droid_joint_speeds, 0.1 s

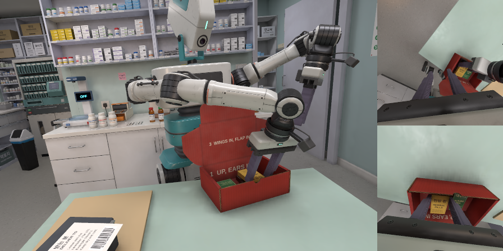R joints 94 -12 -109 43 -58 96 54, 447 49 910, -37 -8 -93, -2 -100 9, 56. L joints 130 50 -121 100 -53 84 74, 425 228 1061, -11 -20 -97, 56 -82 11, 46. Torso joints 364. Base. Camera 938 -318 1242, -92 29 -24, 32 94 -9

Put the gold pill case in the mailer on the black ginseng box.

[-0.03, 0.01, -0.01, 0.02, -0.02, -0.03, 0.01, 0.44, 0.00, 0.00, 0.00, 0.00, 0.00, 0.00, 0.00, 0.64, 0.000, 0.000, 0.000, 0.00]
